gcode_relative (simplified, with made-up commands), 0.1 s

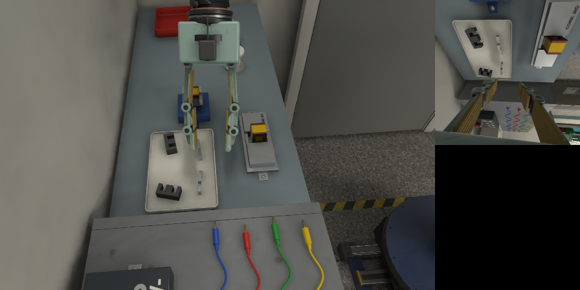R 880 -80 133, 6 59 -81, -99 14 2, 64. Base. Camera 883 379 696, -2 -62 -79, -100 7 -2

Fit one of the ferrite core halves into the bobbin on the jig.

G91 G1 X20.9 Y10.0 Z-10.0 A1.7 B-0.3 C-1.5 S63.7
